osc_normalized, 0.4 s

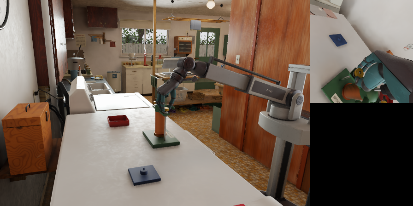R 815 172 1130, 3 -8 -100, 92 39 -1, 23, tips 15 29 122, 24 68 123, 6 67 122, -8 28 64, -17 31 56. Base. Camera 1054 1158 1414, -18 -95 -25, -98 18 2

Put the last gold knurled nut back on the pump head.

[0.001, -0.002, 0.005, 0.003, 0.010, 0.013, 0.48, -0.008, -0.072, 0.017, 0.002, 0.041, 0.007, 0.001, 0.032, 0.006, 0.001, 0.000, 0.008, 0.000, 0.000, 0.000, 0.000, 0.000, 0.000]
